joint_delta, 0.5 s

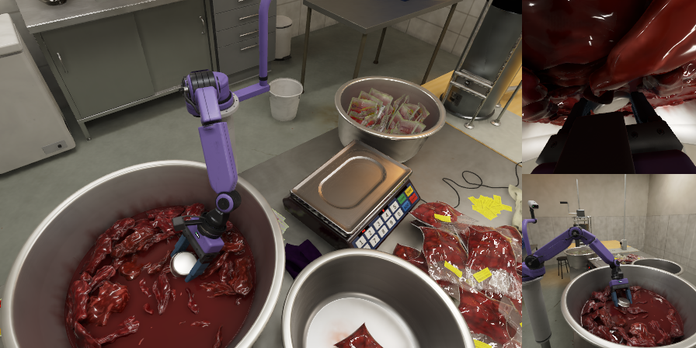R joints 51 -34 54 84 -59 47 -66, 511 -375 74, -2 -65 -76, 100 3 -5, 69. Camera 956 -435 834, -57 38 -73, 55 83 0

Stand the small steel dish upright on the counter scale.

R499502491502505503491497
